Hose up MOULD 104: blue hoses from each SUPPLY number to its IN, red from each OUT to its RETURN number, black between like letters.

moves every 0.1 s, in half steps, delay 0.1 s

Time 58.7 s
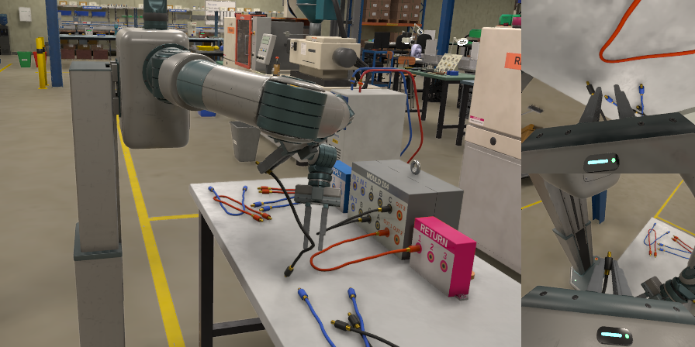C516 R504593580444565552568500573017e510535467 L540654591491589454598500481029e512575697

hold
hold
hold
L486502498496488499500
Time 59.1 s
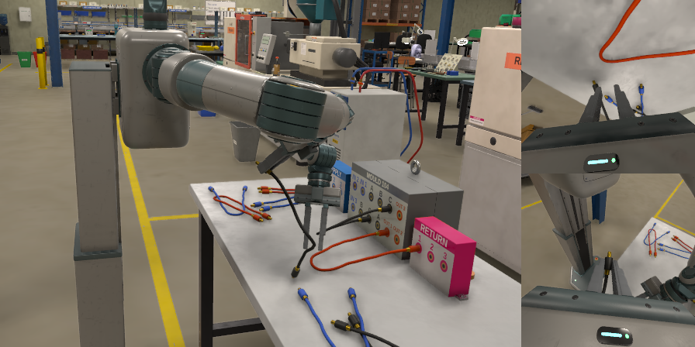C516 R504593580444564552568500573017e510535467 L540654591491589454598500481029e512575697

L473510492494474500500
L452518486487454500500
L439524480484442499500
L436528475482440499500
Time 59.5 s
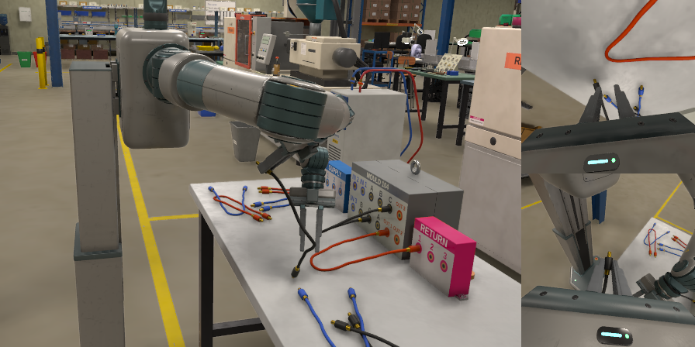C516 R504593580444564552568500573017e510535467 L535656589500587450600500499029e508581703

L446530471482446499500
L470536468488464499500
L491540468494480498500
L502538471
